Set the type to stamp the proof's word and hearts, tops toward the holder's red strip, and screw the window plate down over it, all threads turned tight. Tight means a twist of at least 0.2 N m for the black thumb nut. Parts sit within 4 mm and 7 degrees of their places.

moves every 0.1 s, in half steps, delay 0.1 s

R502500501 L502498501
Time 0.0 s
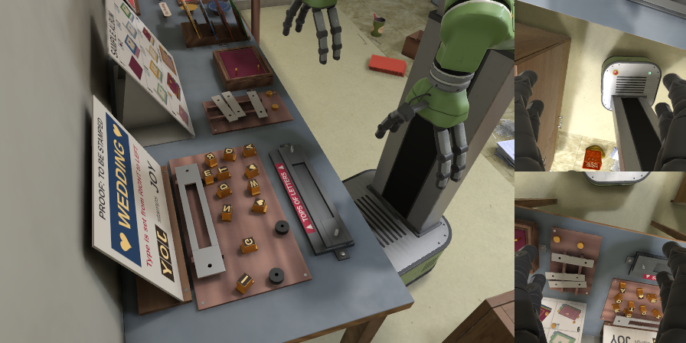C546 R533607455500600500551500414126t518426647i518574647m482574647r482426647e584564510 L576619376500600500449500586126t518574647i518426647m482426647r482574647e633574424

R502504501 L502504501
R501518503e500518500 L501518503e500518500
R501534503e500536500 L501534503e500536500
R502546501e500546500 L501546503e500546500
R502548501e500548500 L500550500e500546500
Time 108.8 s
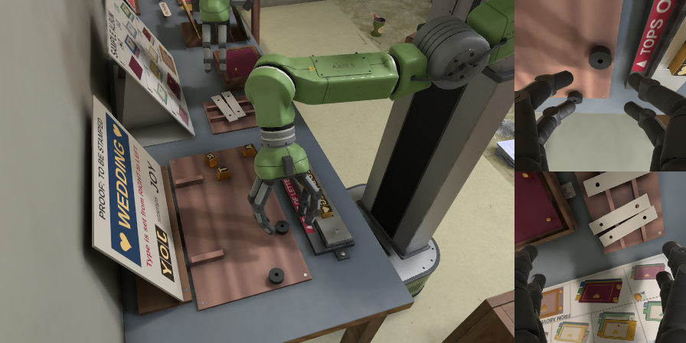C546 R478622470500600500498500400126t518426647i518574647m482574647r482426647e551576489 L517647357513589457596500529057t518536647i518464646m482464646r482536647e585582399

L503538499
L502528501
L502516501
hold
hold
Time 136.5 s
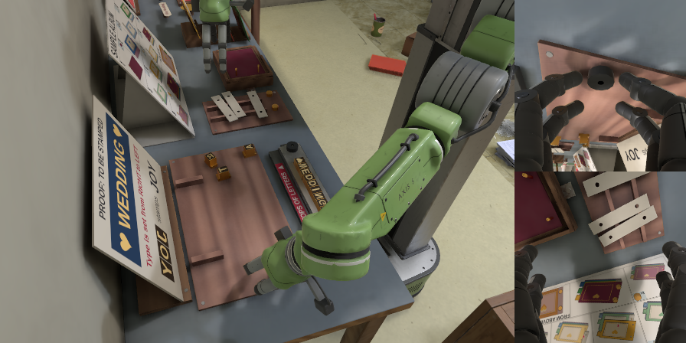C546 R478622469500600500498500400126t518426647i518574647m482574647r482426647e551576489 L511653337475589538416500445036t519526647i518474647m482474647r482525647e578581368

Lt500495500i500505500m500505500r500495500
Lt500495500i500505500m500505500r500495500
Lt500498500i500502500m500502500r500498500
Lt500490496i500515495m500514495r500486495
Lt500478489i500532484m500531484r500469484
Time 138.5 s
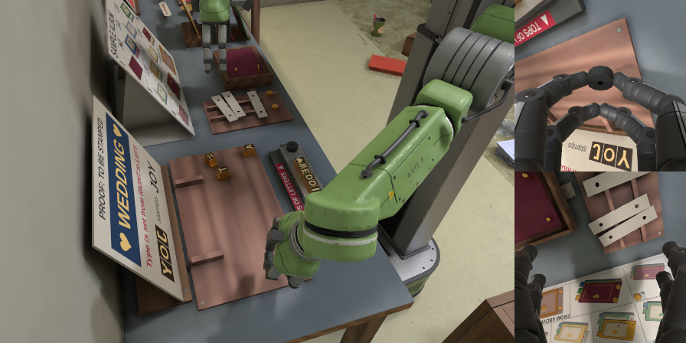C546 R478622469500600500498500400126t518426647i518574647m482574647r482426647e551576489 L515643337481590539503541409021t519518646i518481646m482494642r482506642e578571368

L520506503519418458500t500488496i500517494m500504499r500496499e504506499
L524506504517418457500m500503499r500497499e506502502
L526504505515418456500e508504503
L528504505514418458500t500489496i500515495m500503499r500498499e509504503
L530504506514418458500t500490497i500513496m500501500r500499500e511504506
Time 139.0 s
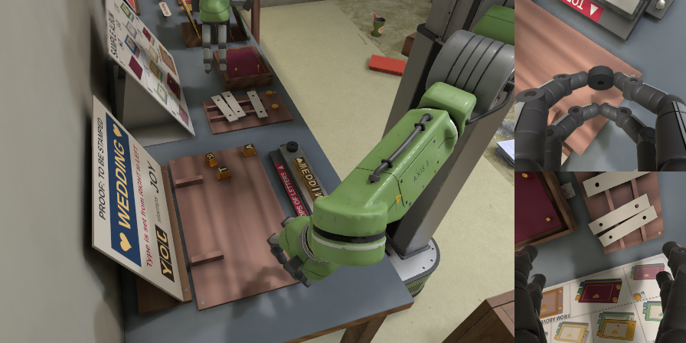C546 R478622469500600500498500400126t518426647i518574647m482574647r482426647e551576489 L521645338486590541578536449022t518519646i518481646m482494642r482506642e580573369

L529502508513416456500t500491497i500512496m500499500r500501500e511502506
Re498502499 L532502511513416456500t500492497i500511496m500499500e512502508
L532500513510418457500t500493498i500509498m500497501r500503501
L532500517510418457500t500494498e514504513
Re498504499 L531498519511418455500t500493497i500510497m500499500r500501500e514502513
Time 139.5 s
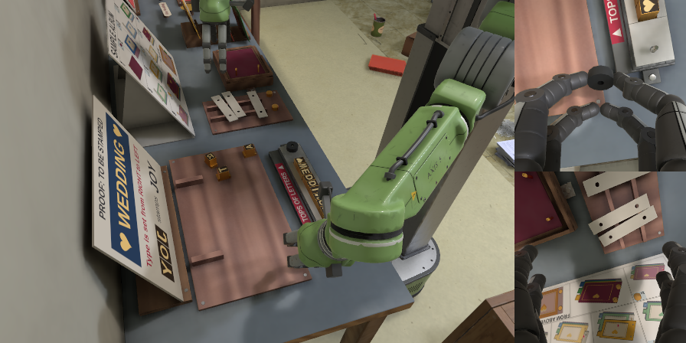C546 R478622469500600500498500400126t518426647i518574647m482574647r482426647e551576489 L529646341490590541597500524023t518519647i518481647m482491643r482509643e584573372

L531498519509418455500e514502515
L529496520509418456500
L528496524507416456500t500491497i500513495m500503499r500497499e515498518
L526492524507418456500t500488495i500518493m500507497r500493497
L523492525505418455500t500486495i500520493m500508497r500492497e511498517
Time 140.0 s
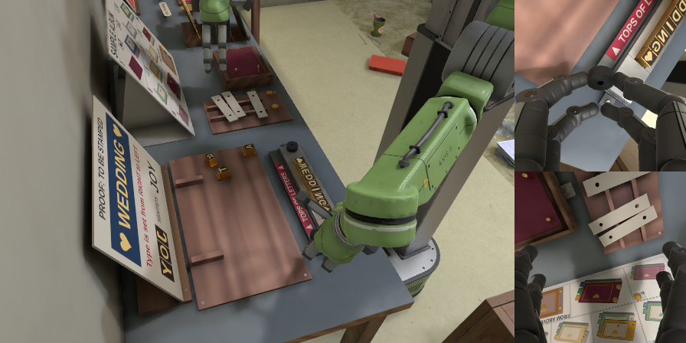C546 R478622469500600500498500400126t518426647i518574647m482574647r482426647e551576489 L537645346495590543545464582022t518519646i518481646m482493642r482507642e589572377

Re498504499 L521492526505418455500i500520493m500507497r500493497e511498517
Re498506499 L518494527505418455500i500519493m500506498r500494498e509496516
L516492527503416454500t500488496i500517494m500504499r500496499e507498515
L514492526503418453500t500489496i500515494m500502499r500498499e507504515
L511492525501418454500t500491497i500513496m500501500r500500501e506504513
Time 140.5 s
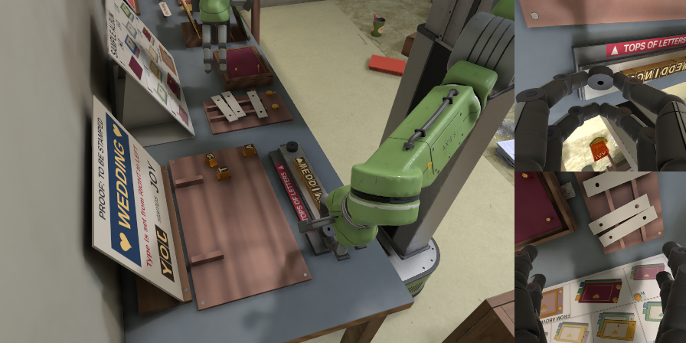C546 R478622469500600500498500400126t518426647i518574647m482574647r482426647e551577489 L541643353500590544460460582022t518519646i518481646m482494643r482506643e592572382

L509494522499418453500t500493498i500510497m500498501r500503501e504500512
Re498500499 L507496522499418453500t500494498i500509497m500496501r500504501e503496510
L506500521500422458500t500495498i500507498m500495501r500504501
L505502516498430461500t500495499i500506499m500495502r500504502
L504502512498446470500t500493498i500508497m500499500r500501500
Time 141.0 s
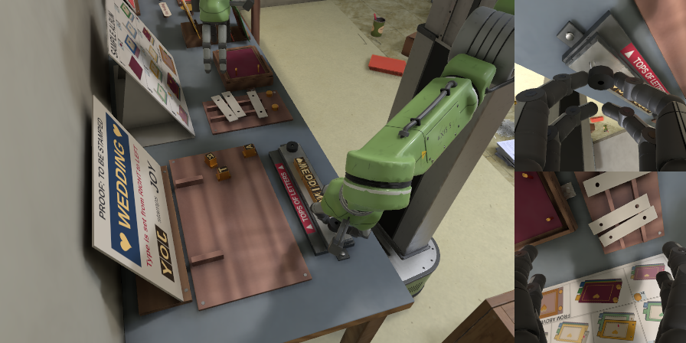C546 R478622469500600500498500400126t518426647i518574647m482574647r482426647e551577489 L543643358504589545405490530023t518519647i518481647m482489644r482511644e592570385

L502502507499464478500t500490497i500513495m500505498r500495498
L501504503499480489500t500491497i500512496m500505498r500496498
Lt500492498i500511497m500502500r500498500
Lt500493498i500509497m500499501r500502501
Lt500494498i500508498m500496502r500503502
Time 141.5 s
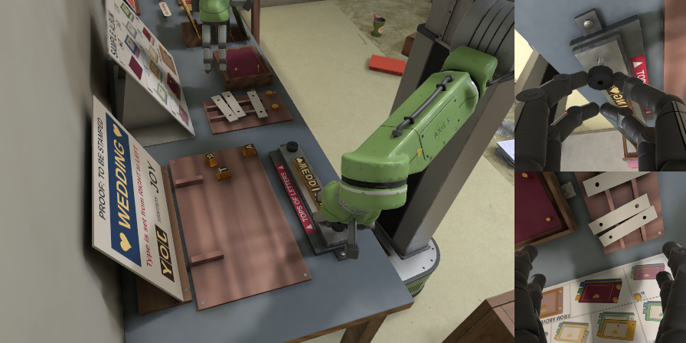C546 R478622469500600500498500400126t518426647i518574647m482574647r482426647e551577489 L543644359505589545401500512022t518519647i518481647m482492644r482509644e592567384

L502498501500500500500t500495498i500506498m500495501r500504501
Lt500496498i500505498m500495501r500505501
Lt500497499i500504499m500496501r500504501
L501500503t500496499i500506499m500499501r500502501
L501502503t500493498i500511497m500504499r500496499
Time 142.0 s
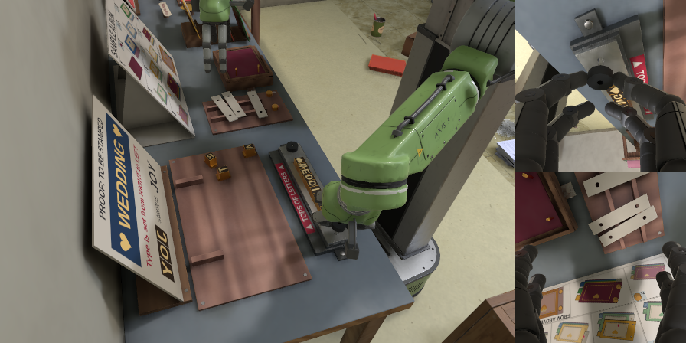C546 R478622469500600500498500400126t518426647i518574647m482574647r482426647e551577489 L543644359505589545401500512023t518519647i518480647m482486645r482514645e591567384

L501506503t500489496i500516494m500510496r500490496
L501510503
L501512503t500492497i500511496m500502499r500498499
L502512501t500494498i500508498m500496502r500504502
L502508501t500495498i500506498m500495502r500505502
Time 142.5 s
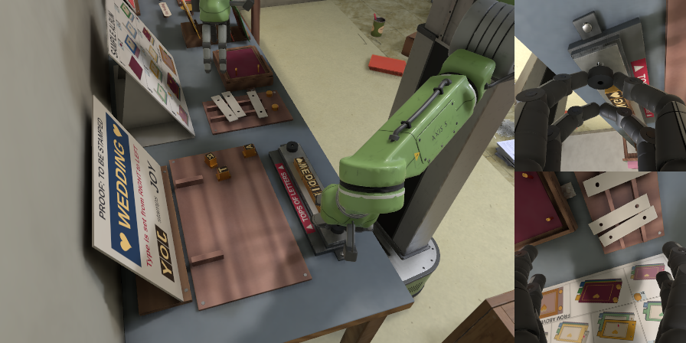C546 R478622469500600500498500400126t518426647i518574647m482574647r482426647e551577489 L543646359505589545401500512022t519519647i518481647m482492643r482508643e591568384

Lt500496499m500495502r500505502
Li500505498m500496501r500504501
Lt500495498i500508498m500499500r500501500
Lt500493497i500509497m500502499r500498499
Lt500497499i500505499m500502500r500499500
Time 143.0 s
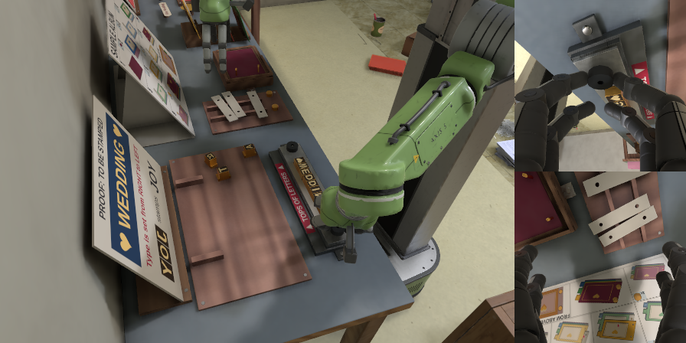C546 R478622469500600500498500400126t518426647i518574647m482574647r482426647e551577489 L543647359505589545401500512023t519519647i518481647m482488645r482512645e591568384

Lt500501500i500501500m500500501
Li500499500m500498501r500502501
Lt500502500i500498500m500497500r500503500
Lt500502500i500498500m500496500r500504500
Lt500503500i500497500m500496500r500504500
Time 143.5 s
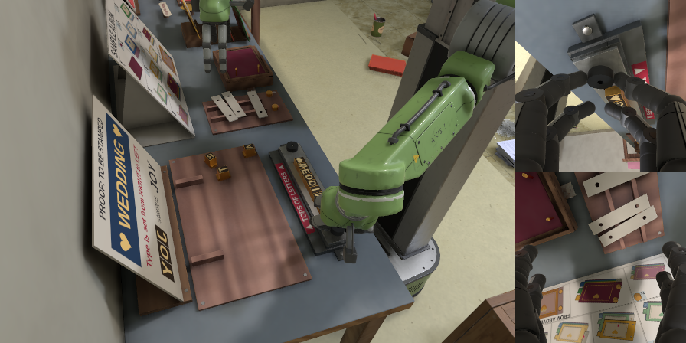C546 R478622469500600500498500400126t518426647i518574647m482574647r482426647e551577489 L543647359505589545401500512027t519521647i518478647m482486645r482514645e591568384

Lt500508500i500492500m500489501r500511501
Lm500488501r500512501
Lt500504500i500496500m500490501r500510501
hold
Lr500503501
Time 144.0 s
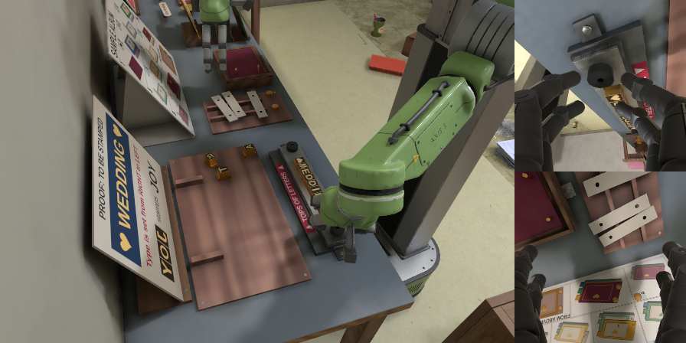C546 R478622469500600500498500400126t518426647i518574647m482574647r482426647e551577489 L543647359505589545401500512042t519529647i518472647m482473646r482527646e591568384

Lm500498501
L495500502m500499500
L482504504m500499500
L473504493
L474502472
L469500468
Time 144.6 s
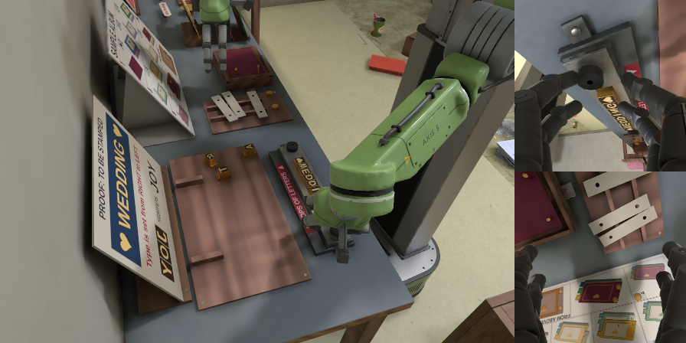C546 R479622470500600500498500400126t518426647i518574647m482574647r482426647e551577489 L539648358506589545401500512047t519529647i518466648m482471647r482529647e587568380

L463500483i500506499
L465498509i500507498
L479500537i500504499
L493500540499500504500i500501500
L502502524i500498501
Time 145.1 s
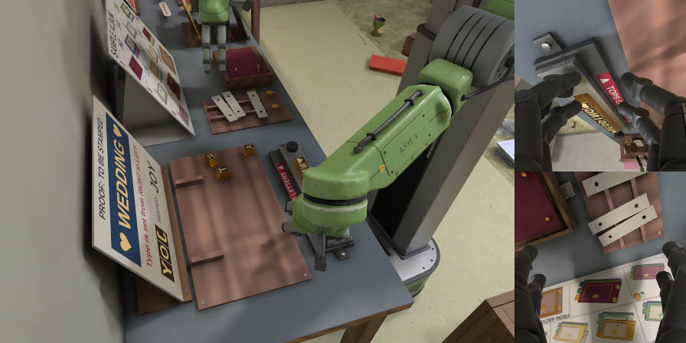C546 R478622469501600501498501400126t518426647i518574647m482574647r482426647e551577489 L530648359505589545401500513038t519529647i518475646m482471647r482529647e583568380

Li500495501
Li500493502
L505504504i500491502
Li500490502
Li500490502
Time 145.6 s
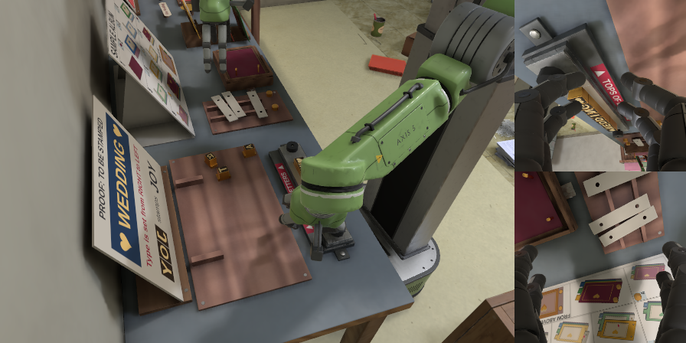C546 R478622469500600500498500400126t518426647i518574647m482574647r482426647e551577489 L530648360504589545401499513037t519529647i518476646m482471647r482529647e583568380

L525504502i500489502
L558504497501498496500i500488502
L562504485i500484502
Re500490500 L532508469i500474505e500514481
L500510468i500467507e478514471
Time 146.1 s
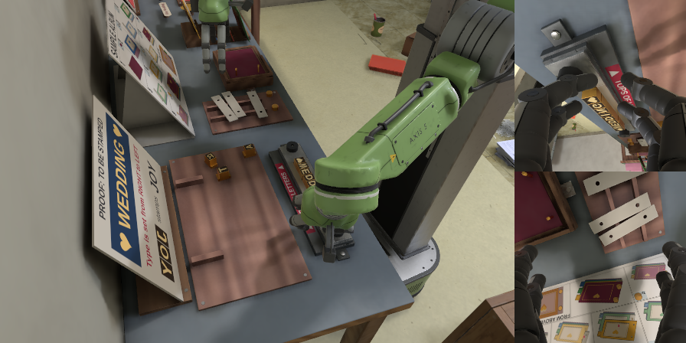C546 R478622470501600500498500400126t518426647i518574647m482574647r482426647e551576489 L536647358505590544401499512023t519529647i518490641m482471647r482529647e586569380

L477508486i500464506e469502474
L468504512i500484501e475492492
Re498500499 L477504530499500502500i500506499e491492508
L492500525i500514499
L500500519i500517499
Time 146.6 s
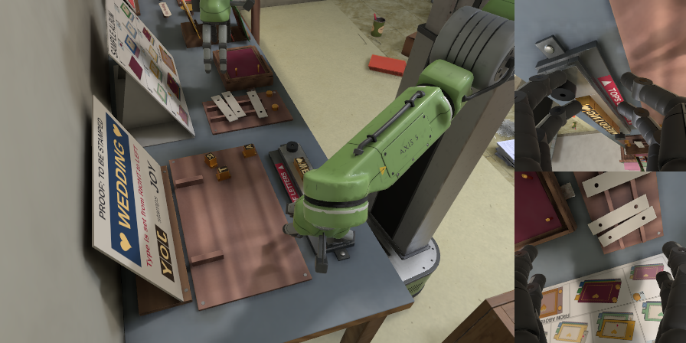C546 R478622469500600501498501400126t518426647i518574647m482574647r482426647e551576489 L531649356506589544401500513056t519529647i518457647m482471647r482529647e582568378

Li500519499
Li500521498
Li500522498
Li500509499
Li500503500
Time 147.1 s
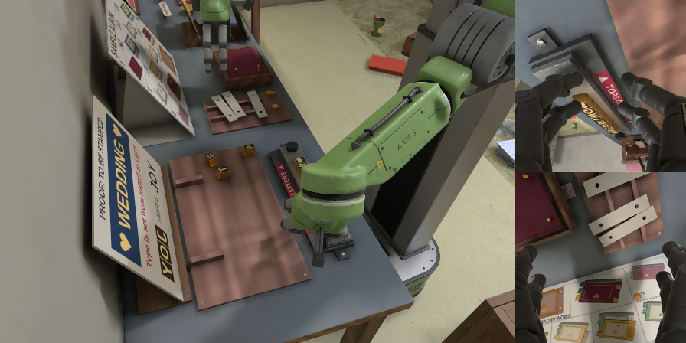C546 R478622470500600500498500400126t518426647i518574647m482574647r482426647e551576489 L531649359506589545401500513034t519529647i518479645m482471647r482529647e582568379

Li500499500
Li500496501
Li500493501
L521500505496498501500t500494500i500503501m500505500r500494500
Re498502499 L559500514487498502500t500489500i500509501m500510500r500489500e558512547
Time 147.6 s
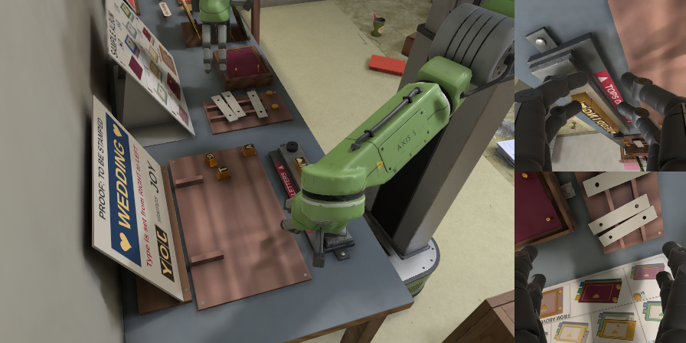C546 R478622469500600501498501400126t518426647i518574647m482574647r482426647e551576489 L531649358505589545401499512035t519529647i518478646m482471647r482528647e584568380

L583500522481496500500t500487500i500502501m500512500r500487500e582522568
L568504525488496498500t500494500i500495503m500512500r500492500e559518550
L538506524497504497500t500494500m500505500r500494500
L524510517501534498500t500498499i500481511m500501499r500498499
L518510508503566499500t500492497i500487509m500507497r500491497
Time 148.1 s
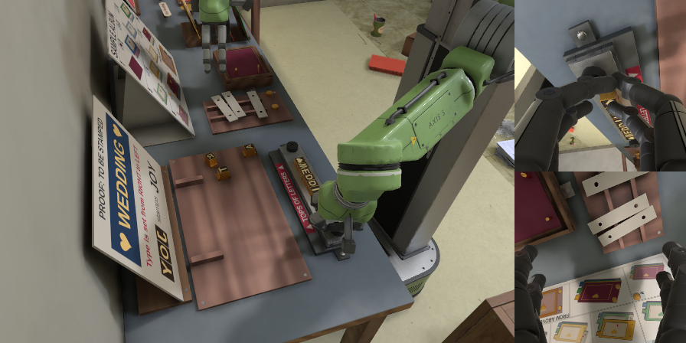C546 R479622470500600500498500400126t518426647i518574647m482574647r482426647e551577489 L542647360504594534401499516000t519517648i518506636m482485647r482515647e595570389

L515512501501582496500t500486494i500497505m500515494r500484493e475516494
Re498492499 L512512496501586496500t500481492i500504501m500522490r500478489e477518499
Re500488500 L512512496503586497500t500479490i500508499m500520490r500480489e482522502
L511512498503580497500t500481492i500506501m500514493r500485493
L511510499501552498500t500483493i500503503m500511495r500488495
